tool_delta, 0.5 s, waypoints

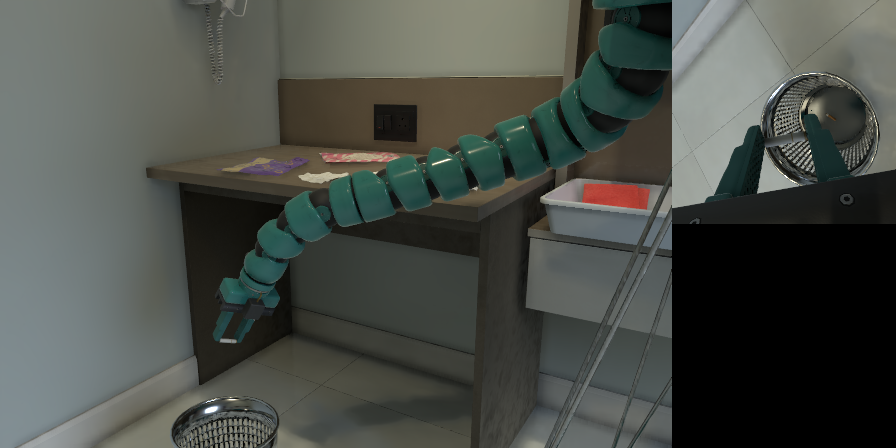R -223 506 1075, -47 87 14, 78 34 52, 37. Camera 943, 0 25 97, 100 2 0

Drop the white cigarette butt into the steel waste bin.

R445496565502501501490
